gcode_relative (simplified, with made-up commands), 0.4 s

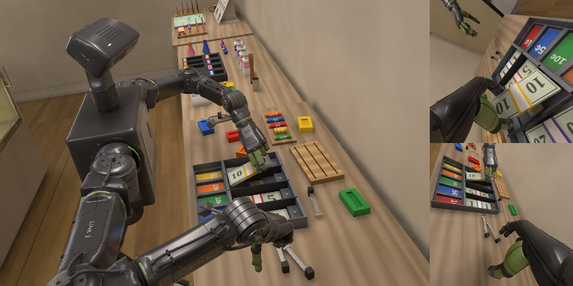R 353 -342 183, 0 0 -100, 63 78 0, 77, tips 15 1 124, 24 92 126, 6 93 125, -10 41 66, -22 39 59. L 428 99 109, 35 0 -94, 1 100 0, 59, tips 15 -9 125, 24 -83 126, 6 -83 125, -10 -42 56, -22 -41 51. Base. Camera 249 -911 847, 3 85 -53, 99 -12 -12

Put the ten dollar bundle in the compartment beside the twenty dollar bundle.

T1 G91 G1 X0.0 Y0.0 Z0.0 A0.0 B0.0 C0.0 S76.4
T2 G91 G1 X-0.4 Y-0.1 Z-35.3 A0.1 B0.3 C-0.1 S44.2
